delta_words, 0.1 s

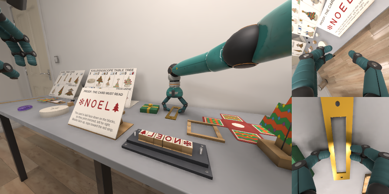R 165 203 537, 4 100 -2, 90 -5 -43, 45, tips 0 -32 130, 12 30 131, -12 30 131. L -300 -26 239, -9 84 54, 30 54 -79, 40, tips 0 29 146, 12 -28 147, -12 -28 146. Base. Camera 205, 0 21 98, 100 0 0

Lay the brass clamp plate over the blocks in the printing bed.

R up 2 tipaway 0 close 15t500505499i500495499m500494499 L right 0 open 1t500500499i500500500m500499500 B500500500
